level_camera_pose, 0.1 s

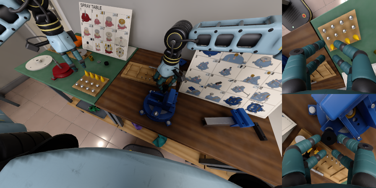R 112 358 302, 0 100 0, -91 0 -41, 31, tips 18 -24 130, 19 23 131, -19 13 128, -19 -13 128. L -277 272 335, 0 100 0, -66 0 75, 16, tips 19 17 131, 19 -16 131, -19 -16 131, -19 16 131. Base. Camera 453, 0 83 56, 100 0 0
R528590325500600500409500459031t500500500i500500500m500500500r500500500 L431568334500600500434500575016t500500500i500500500m500500500r500500500 B500500500

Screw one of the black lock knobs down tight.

R526590323500600500447500415025t500503501i500496500m500507503r500494503 Lt500499500
